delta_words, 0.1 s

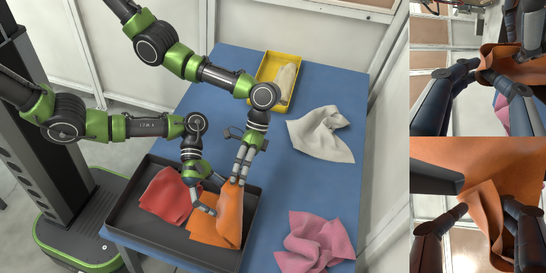R 39 803 444, 56 47 -68, 77 0 64, 29, tips 0 -23 145, 12 23 147, -12 23 147. L 86 713 469, -37 28 -89, 10 96 26, 0, tips 0 12 145, 12 -4 148, -12 -4 147. Base. Camera 892, 0 75 66, 100 0 0

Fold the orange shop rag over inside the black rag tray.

R right 0 close 9t500505500i500495500m500495500 L right 0 open 1t500477487i500520490m500517491 B500500500
